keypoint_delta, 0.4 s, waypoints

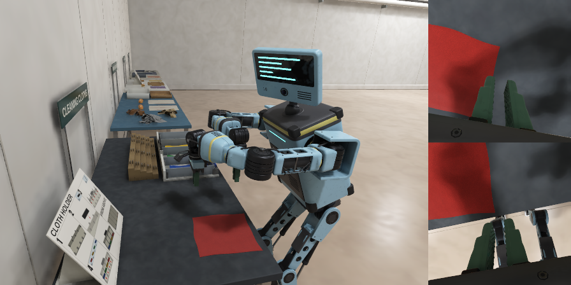R 123 569 1089, 0 100 0, -26 0 97, 14. L -60 569 1038, 0 100 0, -25 -1 97, 14. Base. Camera 743, 1 34 94, 100 -4 0

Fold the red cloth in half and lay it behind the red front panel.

R500500501 L500500501 B497538501
